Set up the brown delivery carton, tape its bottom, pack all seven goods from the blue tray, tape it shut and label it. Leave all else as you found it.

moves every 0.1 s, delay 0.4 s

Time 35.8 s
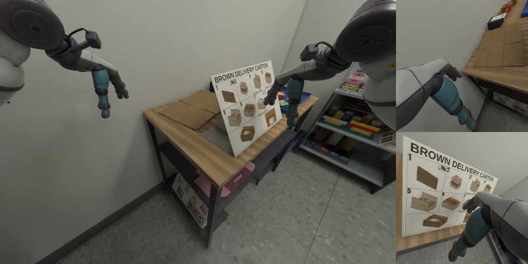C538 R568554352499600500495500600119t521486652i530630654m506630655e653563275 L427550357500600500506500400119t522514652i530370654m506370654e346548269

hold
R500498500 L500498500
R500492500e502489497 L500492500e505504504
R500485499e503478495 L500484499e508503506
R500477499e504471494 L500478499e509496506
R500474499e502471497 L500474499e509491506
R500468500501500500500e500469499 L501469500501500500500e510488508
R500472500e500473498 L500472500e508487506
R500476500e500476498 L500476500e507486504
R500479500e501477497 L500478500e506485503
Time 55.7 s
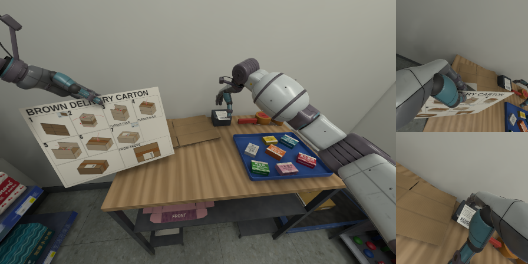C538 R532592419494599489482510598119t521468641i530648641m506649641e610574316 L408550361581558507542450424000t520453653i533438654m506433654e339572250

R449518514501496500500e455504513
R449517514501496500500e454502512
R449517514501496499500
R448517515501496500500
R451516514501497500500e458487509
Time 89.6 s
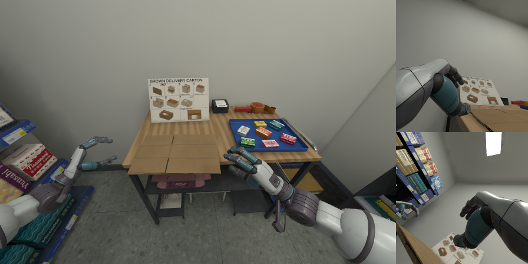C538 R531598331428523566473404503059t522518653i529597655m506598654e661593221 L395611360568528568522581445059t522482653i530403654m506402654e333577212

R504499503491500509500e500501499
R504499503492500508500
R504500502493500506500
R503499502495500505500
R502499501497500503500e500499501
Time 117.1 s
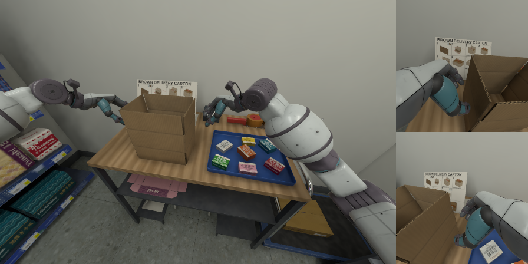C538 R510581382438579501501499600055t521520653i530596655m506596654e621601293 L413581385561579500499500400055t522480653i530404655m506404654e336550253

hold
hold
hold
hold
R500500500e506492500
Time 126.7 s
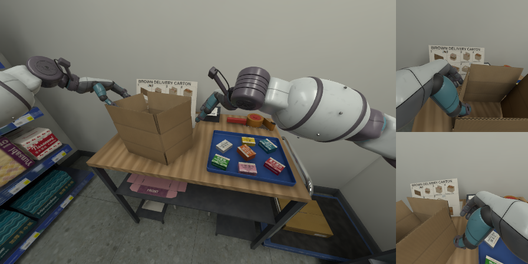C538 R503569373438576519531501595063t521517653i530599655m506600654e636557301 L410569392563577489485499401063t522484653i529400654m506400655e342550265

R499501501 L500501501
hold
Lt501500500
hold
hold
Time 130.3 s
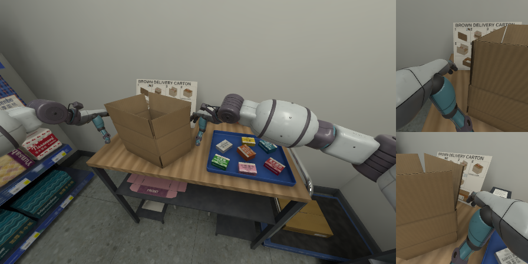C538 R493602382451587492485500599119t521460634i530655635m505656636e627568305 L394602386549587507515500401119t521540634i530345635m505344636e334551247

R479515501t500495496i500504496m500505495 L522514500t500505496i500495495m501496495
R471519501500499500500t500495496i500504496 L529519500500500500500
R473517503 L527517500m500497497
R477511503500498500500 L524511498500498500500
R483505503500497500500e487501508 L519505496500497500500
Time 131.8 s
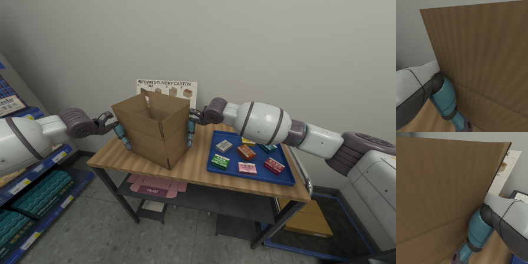C538 R479610387454588484468500595119t521455630i530660631m505661631e615571314 L415610382546588515532499405119t521544630i530340630m506340631e336555252

R502500507501492498500e495494505 L514501492499492502500
R502500507501492499500t500500499e495495505 L513500493499492502500
R502500507501491499500 L513500493499491502500
R502501507500491498500 L514500493499491502500
R502500507501491498500 L514501493499491503500
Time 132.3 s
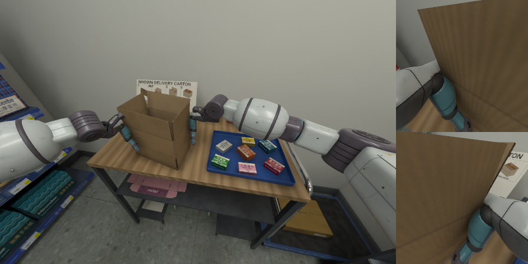C538 R480611390460589478453500588119t521455630i530660631m505661631e612570316 L421611378541589521547499412119t521544630i530340630m506340631e337556255

R502500506501492498500t501499499 L512501493499492503500t500501499
R502500506 L508501494
R501500504500500500500t502499499 L504500495500500501500
R501500503500502500500 L500500496500502500500
R501500503500503500500 L499500497500503500500
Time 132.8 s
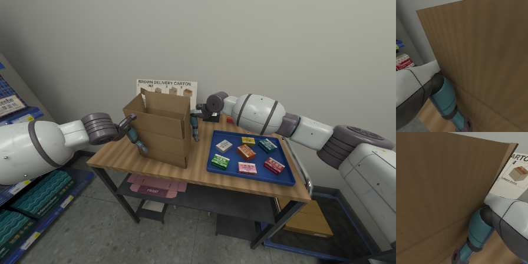C538 R481610393466590474440500580119t520456630i530660631m505661631e609568318 L428610375535590526560500420119t521543631i530340630m506340631e340558260

R502500504500503500500t501499499 L498500497500503500500
R502500504499503500500 L499500497500503500500
R502500503499503500500 L499500497500503500500
R501500503500503500500t500500499 L499500497500503500500
R501500503 L498500497500502499500
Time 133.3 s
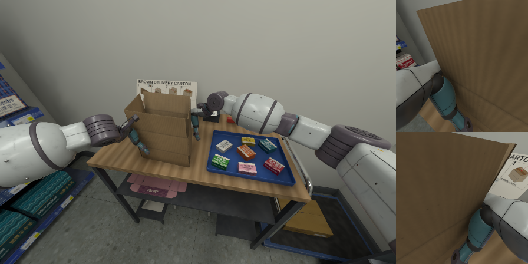C538 R482610395466590475440500580119t522456630i530660631m505661631e608568318 L429610373534590526560500420119t521544630i530340630m506340631e341559261

R502500504500502500500 L499500497500502499500
R502500504500503501500t500499499 L499500497500503500500
R503500504500504501500 L498500496500503500500
R508500506499505501500e505496498 L493500494501505499500
R515498508498506502500t501502502i500498502m500498502 L488498492501507497500t501498502i500502502m500502502
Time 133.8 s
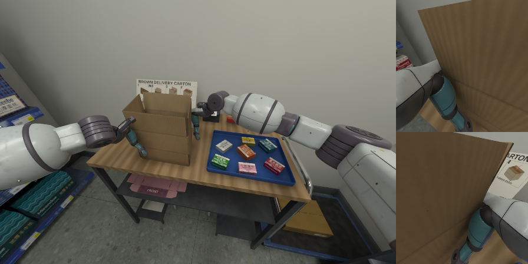C538 R482610397464590475444500583119t521457631i530660631m505661631e609568318 L428610371536590524556500417119t521544630i530340630m506340631e339558258

R521493504498509503500t501506505i500495505m500494505 L482494492501509496500t501494504i500505505m500505505
R523488497499511504500t500509509i500492508m500491508 L482488494502511496500t500492509i500508508m500508508
R523483490499512504500t500511509i500490509m500490509 L483484498502512496500t500489509i500510509m500510509
R522482486499512504500t500511508i500489509m500490509 L485481501502512496500t500489509i500511509m500511509
R520480484498513504500t500509506i500489508m500489508 L485479507501512495500t500490506i500511508m500511508
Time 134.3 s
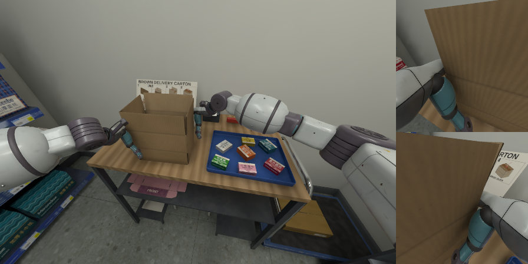C538 R487610400460589477451501587119t521457631i530658632m505659633e611567317 L425610368540589522549500413119t521543631i530341632m506341633e336556252

R519477482498513504500t500506504i500489508m500489508e527490482 L486476512501513495500i500511508m500511508
R519470478498515505500t500504502i500489507m500489507e529487480 L484470522501515494500t500496502i500511507m500511507e500490504
R520464475499516506500t500502501i500489506m500489506e529487478 L483463531501517494500i500511507m500511507
R519460473499517506500t500503502i500489505m500489504e528488477 L482459537501517493500t500497502i500511505m500511504
R517462475499516506500t500505503i500489503m500489502 L484461536501516493500t500495503i500511503m500510502
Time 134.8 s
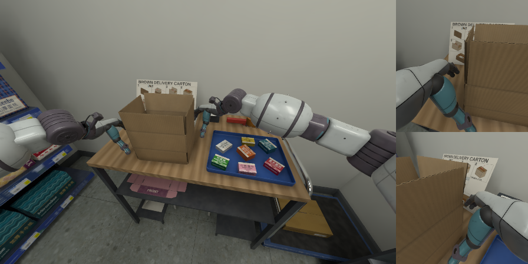C538 R497601395449585485472500596119t521473644i530643646m506643647e624565309 L417601369550585515529499404119t521527644i530357645m506357647e332551241

R510476484499510504500t500508505i500490502m500490501 L490475524501511495500t500492505i500511502m500510501
R504491494t500509504i500492500m500490500 L496491510t500491505i500508501m500510500
Rt500510504i500492500m500490500 Lt500490504i500508500m500511500
Rt500511502i500491500m500490500 Lt500489503i500509500m500511500
Rt500510501i500491500m500490500 Lt500490501i500510500m500511500
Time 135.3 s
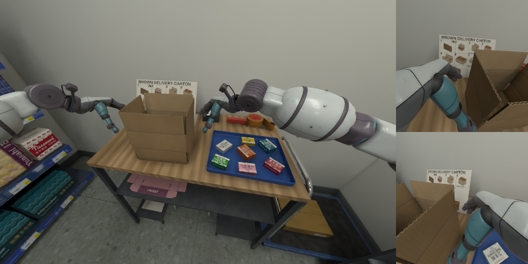C538 R506582383438579500499499600119t521480648i530624654m506625654e638559298 L410582384561579500501500400119t521520648i530376654m506375655e335548249

Rt500510500i500490500m500489500 Lt500491500i500510500m500511500
Rt500509500i500490500m500489500 Lt500491500i500510500m500510500
Rt500510500i500490500m500489500 L501500499t500491500i500510500m500506500
R500500500t500511500i500495500m500495500 Lt500490500i500504500m500505500
Rt500511500i500495500m500497500 Lt500490500i500505500m500505500
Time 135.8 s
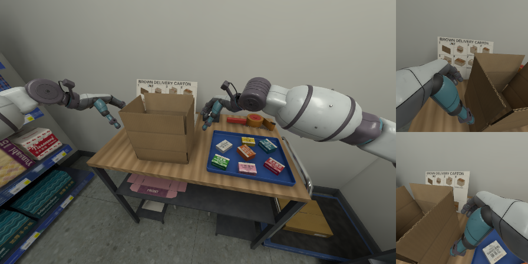C538 R507581382438579500500500600092t521496653i530610655m506608654e640559296 L409582384562579500500500400092t521504654i530391655m506392655e336549252

Rt500511500 Lt500490500
Rt500502500i500498500 Lt500489500
Rt500509499i500492499m500495499 Lt500495499i500505499m500503499
Rt500502500i500499500m500499500 Lt500501500i500501500m499500500
R500499499500501500500t500501500i500504500m500504500 L500499500t500501500i500497500m499497500
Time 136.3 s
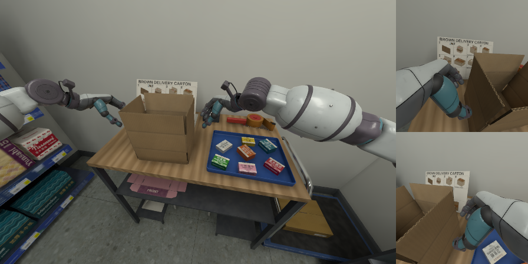C538 R507581382438579500500500600067t521511653i530599655m506597654e640559296 L410582384562579500500500400069t521491654i530401655m506402655e336549251

R494490495500506501500t500497500i500507500 L505490503500502499500t500501500i500494500m500495500
R487478488500513502500t500498500i500504500 L510477507500504498500i500496500
R481470485500517502500 L515470509499506498500
R479471485500517502500e479490521 L515471509499506498500
R479479491500511501500 L516479505500505498500
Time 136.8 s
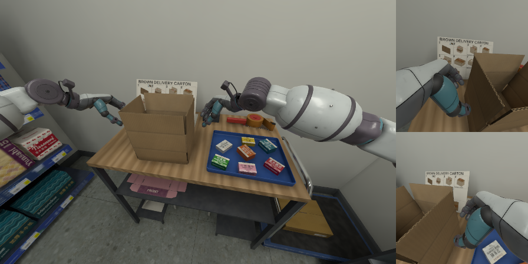C538 R507581382438579500501500600059t521518653i530597654m506597654e640559296 L410581384562579500500500400060t521484653i530403655m506403655e336549251

R481488497 L516488501
R480495502501500499500 L519497497501502500500
R478497504502498499500 L521498497502502500500
R482499503 L516499498
R491500501501498500500 Li501500500
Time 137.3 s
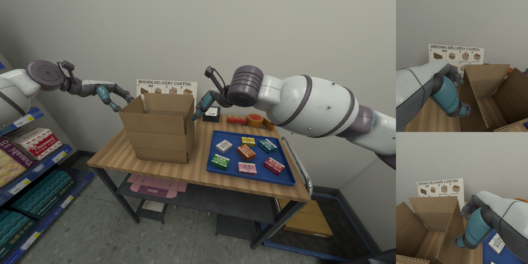C538 R498569377437576515524501597062t521517653i530599654m506599654e633556303 L417569387564576494491500400063t521484653i530401655m506401654e339548260

L503500499
R499500499i502499500
hold
L502501500
R491502503500497499500 L508502499500501501500t502500500i502500500
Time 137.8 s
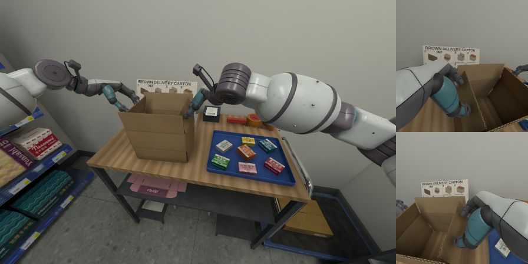C538 R491568378438577515522499597063t521517653i529600654m506599654e626556309 L424568386564577494489501401063t521484653i529401655m506401654e340548261

R480505508499494497500e484495513 L517505497501501504500e503495505
R472508509499493494500 L526508496501500506500
R469512507499493491500 L530512496501500508500
R470514504499494490500i501499501 L530515496502499510500
R471516502501496489500i501499501 L528516497504498512500t502500501
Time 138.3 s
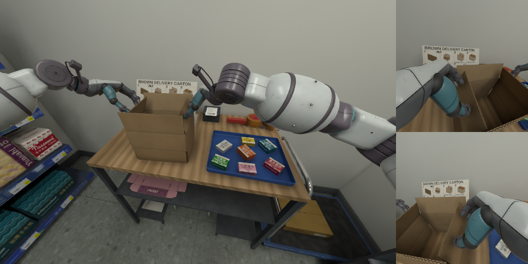C538 R490568378438577515522499598063t521516653i529600654m506599654e626557310 L424568386564577494489501401063t521484653i529401654m506401654e340548262

R476520501503498488500e471493517 L524520497506498512500i499500500
R482526500505498487500t502500501i499500500 L518525497508500511500
R491530500504496487500t502500501m500501501 L508530498508503511500t502499500
R498532499503494487500 L501532499506506512500e501502502
R505529500501493487500t501500500 L495529501503507512500
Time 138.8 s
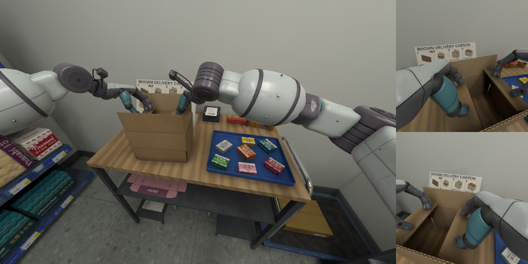C538 R476574381451587509511497599062t520516653i531599655m506599654e612554319 L438575385549587498490503401063t521484653i531401654m506401654e342546266

R509526500497492487500 L491524502500508513500t499500500
R512521500494493488500e499491501 L488520503497507513500t498500500
R514517500492495488500t499500500 L486516504495505514500t498501500
R514514501491496487500 L486514504494504515500m499499501
R514513501491496487500 L486512504494504515500t498501500
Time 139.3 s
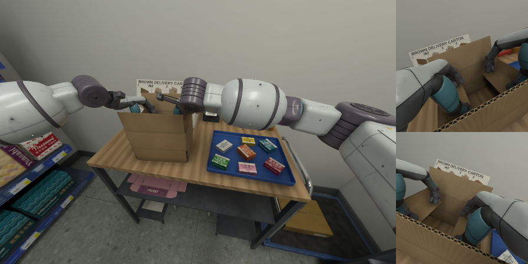C538 R474587381468594510502490599062t522517654i530599655m506599654e604553323 L440587384533594504482510402062t524483654i530401654m506401654e343546269

R510509501493497490500 L490509503496503511500t499500500
R506505500t498499499 L494505502498501506500
R500499500500500501500t497499499 L501498500501499500500t498500499
R496494500504502505500t496499499 L505493499503498494500
R493490500506503508500 L508489498504497491500t498501499
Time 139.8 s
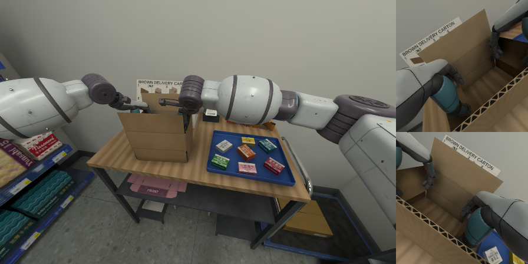C538 R482596380491599495491504600062t524517654i530599655m506600655e602548325 L432596385508599493471496404063t523483654i530401654m506400655e347545275

R491488500507504509500t497499500 L509487497504497490500t498501500m500501500
R491487500507504510500e506503497 L508487497504496489500
R492487500507504510500m499499499 L507488498504496489500
R494485500505504509500 L507485499503495489500m499501499
R494481500503505509500i500501499 L507480499502495490500m499502499
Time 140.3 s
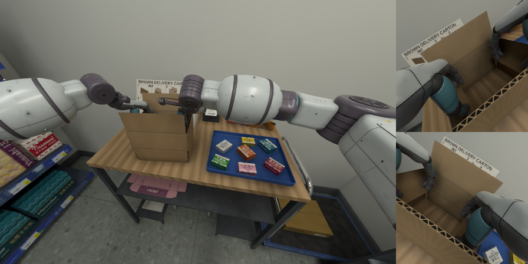C538 R480594380487599498493501600063t521516653i530599655m506600655e602548324 L434594385513599496473500404063t521483653i530401654m506400655e347545274

R496471501500507510500t500496500i500504499m500504500 L504471500499493490500t500496500i500504500m500504500e498492497
R498460502497509511500t501494500i500506499m500507500e501490500 L501461500495491490500t501492500i500507500m501507500e499486500
R498452503494508511500i500505500m501505500e500484501 L502452500495491489500t501490500i500510500m501509500e499486499
R496450503493504510500t501498500e498483501 L505450498499493488500t500489500i500511500m500510500e497490496
R492453503493501510500e496486502 L508452497503494487500t500490500i500510500m500510500e495493492
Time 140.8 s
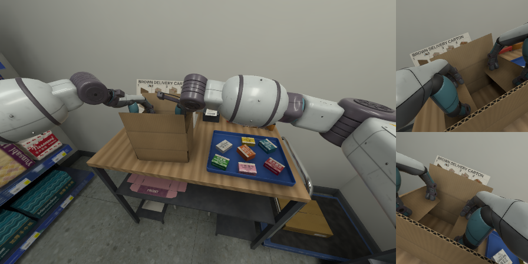C538 R476585380471595508502492600063t520516653i530600655m505599654e604550323 L438585384530595503482509402062t521484653i530401654m505402654e344546269

R490452504494500510500e494486503 L509453496505495487500t500493500i500505500m500505500e495494491
R492463503496500508500 L507464497504496490500t500498500i500503500m500503500
R496482502 L504482498t500501500i500501500
Lt501492498i500507498m500504499
Lt500499500i500501500m500501500
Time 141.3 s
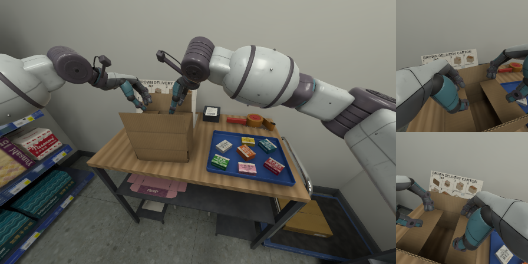C538 R473561382454589502511504599074t521511653i530605654m506605654e604544324 L441561384549587506497509400033t522469653i530416655m506416654e342541267

Lt500498500i500501500m500501500
Lt500493499i500504500m500502500
Lt499501500i500498500m500499500
L499500500
L499500500i500496501
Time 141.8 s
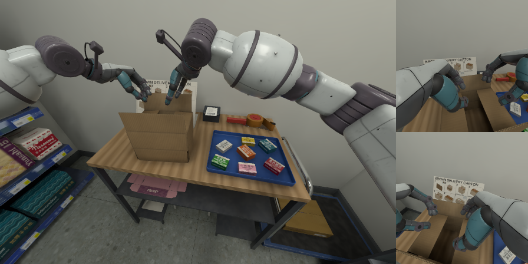C538 R471554382450587499511507599074t521511653i530605654m506605654e602541324 L443554383554584510500512401025t522465653i530420654m506419654e342540266

Lt500502501
R500500500
hold
hold
R501521500502498498500t501504500i500497500m500498500 L499521502495502505500t500502500i500498500m500498500
R503543499505496495500t500506500i500494500m500495500e508518496 L497542503491505509500t500505500i500495500m500495500
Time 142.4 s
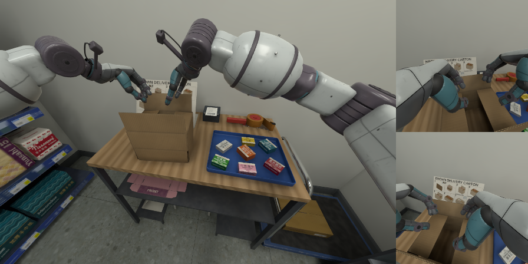C538 R471554382450587500511507599074t521511653i530605654m506605654e603541324 L442554383554584510500512401028t521466653i530418655m506418654e342540266

R505557499508498495500e511525494 L496555502494506508500t500508500i500492500m500492500
R505553500510501496500t500503500i500498500m500500501e507524495 L494550501501506505500t500510500i500490500m500490500
R501544498508501495500t501508500i500496500m500499500e501519498 L497543497505505505500t500511500i500489500m500489500
R497534497505499492500t500501500i500499500e494510502 L500535496506504507500t500510500i500491500m500491500
R499529498503495490500t500498500e494504502 L500530498505505509500
R504531500501493488500e497502501 L497531500504507511500
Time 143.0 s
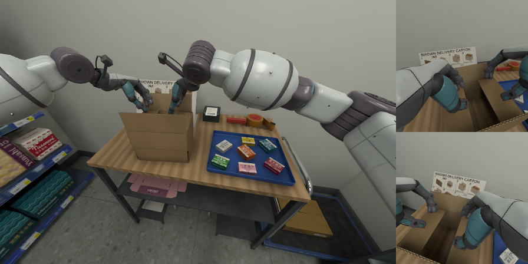C538 R472568382454589504508500600065t521515653i530600654m506601654e605547323 L441568384547588501494504400038t521471653i530413655m506413654e343542268

R509527501498492488500t499497500m500499500e498496501 L492526502501507513500t500503500
R512520500495493487500 L488520503498506514500
R514514500493494487500t499498501m499499501 L486515503495505514500
R514512500492496487500 L485512503494505515500t499500500
R514512500491496487500 L485512503494504515500e509490515
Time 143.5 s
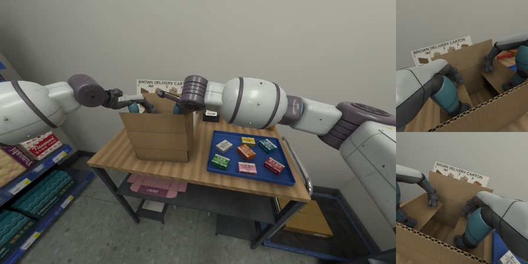C538 R474587382467594510503490599062t522517653i530599654m506600654e604553323 L440587383535594504483510402062t522483653i530401655m506401654e343547268

R513511500492496488500 L486511504494503514500t499499500
R509507500494498492500 L491507503496502509500
R504503500498500497500t498500499 L496503501m499500501
R498497500502501502500t496500499 L502497499502499498500
R494493500505502506500 L506492498504497493500t497499500
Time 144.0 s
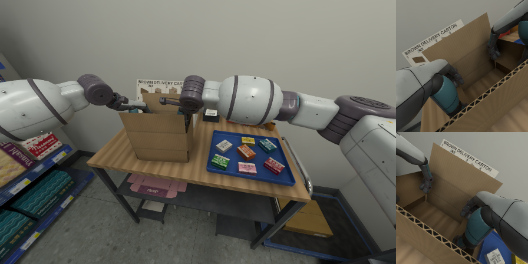C538 R481595381488599497492502600063t522516654i530599654m506599655e602548325 L432595384511599495473498404063t522484654i530401655m506400654e346545273

R491489500506503509500t496500499 L509489498505497490500t497499499
R491488500507504510500m500500499 L510487498505497489500
R492488500507504510500t498500500 L509488498504497489500t500501500
R492488500506503509500t499499500 L509487498504496489500m500500499
R493488500506503509500e506503497 L507487498504496489500
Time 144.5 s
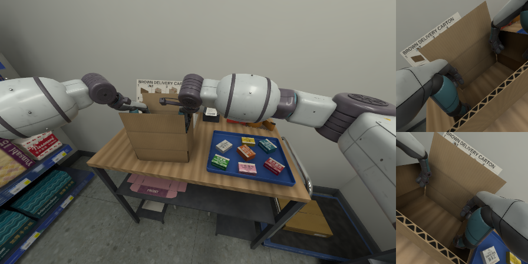C538 R482596381492600495492504600063t522516653i530599654m506599655e601547325 L431596384507600493473495404063t522483654i530401655m506400655e347544274

R494485500505504509500e507502497 L506484498504496489500t501500500
R496471500501507511500t500500501e503496499 L504471500499493489500
R497456502496510512500t500498500i500502500m500502500e500489501 L504456501494490489500t500498500i500502500m500502500e500486501
R497447503493507512500t501495500i500506500m500506500e498483502 L505447500495490488500t500495500i500505500m500505500e500484500
R494446503492503511500e497483502 L507446499500491487500t500492500i500509500m500508500e497487495
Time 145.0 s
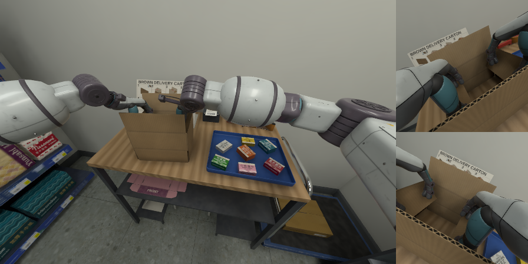C538 R477589382476597506498493600063t520516653i530599654m506599654e604550323 L436589383525597502479507403063t521484653i530401655m506400654e343546269

R491447502492500510500t501497500e495485503 L508448497504492486500t500490500i500510500m500510500e496492492
R489449502493499510500e493485503 L509450497505493487500t500489500i500511500m500510500e495493492
R492468502496499507500 L506468498503496491500t500490500i500506500m500506500
R497487502 Lt500497500i500505500m500505500
Lt500497500m500504500
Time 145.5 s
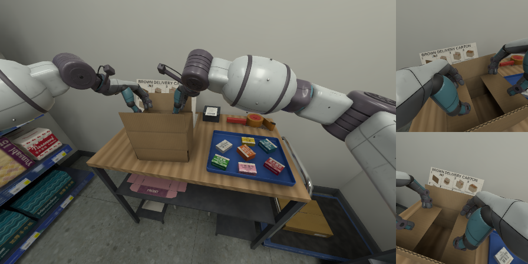C538 R474568382458591504510500600072t521512653i530604654m506604654e604545323 L439568383543590504495507400054t522479653i530406655m506405654e342541267

R501501501500500500500 L501502501500500500500t500499499i500504499m500501500
Lt500493498i500505498m500502499
Lt499501500i499500500m500499500
Lt500498500i500501500m500501500
R500500504 L502500497t500495500i500503500m500502500
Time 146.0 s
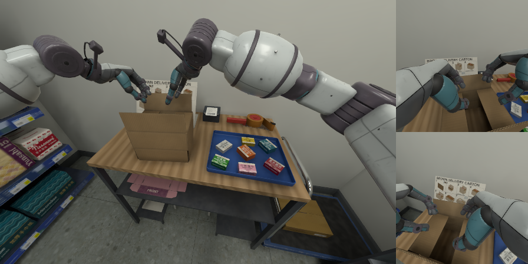C538 R471554383450587498508507599074t521511653i530605654m506605654e603541324 L442554383554584511502511401031t522468653i530417655m506417654e341539265

R503501522499500501500 L513500482501499499500t501492499i500505499
R506501542498499502500 L525501465501498497500t500502501i500497501m500500501
R508501554498499503500e491504504 L532501455502497496500i500495501
R508500556498499504500e488502505 L533500453502497496500m500499500
R508501556498500504500e485503506 L533500453502497496500
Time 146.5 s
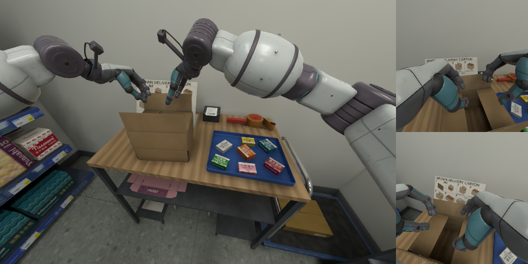C538 R471554383450587498508507599074t521511653i530605654m506605654e603541325 L443554383554584511503511401024t522464653i530421654m506418654e341540265

R508501556499500504500e482503507 L532500454501498495500
R507503556499500503500e478503508 L532502455501498495500t500501500
R507504554499500503500e476502508 L530504458501498496500
R506515543499500503500e481507506 L523513468500499497500
R504527530 L514520481500500498500
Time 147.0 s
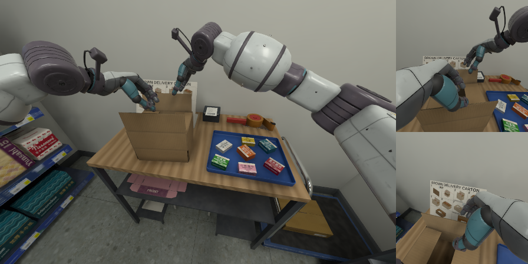C538 R474554408446584493506512599074t521511653i530605654m506605654e597543327 L457554362558580517509515401027t522465653i530418655m506418654e338540259

R502540514 L506525494
R500542502 L503523503e499507500
R499528490 L501514511
R500507484 L501504516
R500492480 L501498518
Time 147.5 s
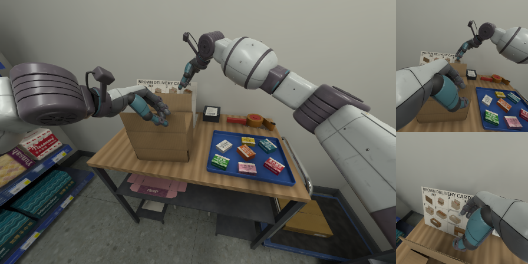C538 R477559431442581490504515599074t521511653i530605654m506605654e587545330 L470558344562576520513516402028t522466653i530418655m506418654e338543258

R499491479 L501498518
R498494478e512497496 L501500518
R498497477t501499500e514496495 L501502519m500499501
R498499477t501498500 L501504519m500498501
R499502477t501497500 L501506518m500497501
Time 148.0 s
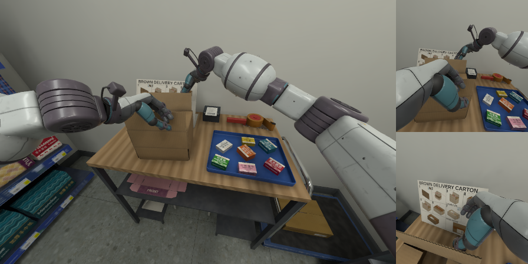C538 R477569427442581491505514599073t521511653i530605654m506605654e591552328 L471564350562576520512515402027t522466653i530418655m506418654e339545260

R499505477t501494500 L501508518m500496501
R499508477t500491500 L501510518m500494502
R502511478t500489500 L501511517m500492502
R505514480t499487500 L500512516m500491503e503503506
R508516482t498486500 L501514514e505503507
